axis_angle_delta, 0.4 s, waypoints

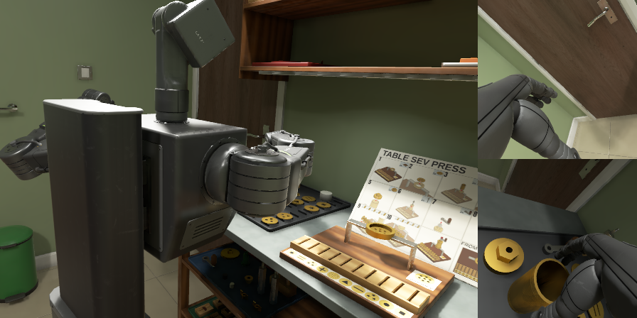R 639 176 933, -1 2 -100, 84 53 0, 73, tips 13 -4 104, 20 82 105, 5 81 105, -8 33 53, -18 33 47. L 294 609 1078, 31 14 -94, -85 -40 -34, 81, tips 13 10 103, 18 -89 104, 3 -90 105, -11 -90 102, -24 -88 86. Base. Camera -324 -514 1304, 73 64 -24, 67 -74 6

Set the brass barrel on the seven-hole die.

right position: -0.1 0.1 0.1; rotation: -0.90 -0.43 0.01 1.1; gripper: 7.3; thumb: 0.0 0.0 0.0; index: 0.0 0.0 0.0; middle: 0.0 0.0 0.0; ring: 0.0 0.0 0.2; little: 0.1 0.0 0.3
left position: 0.0 0.0 0.0
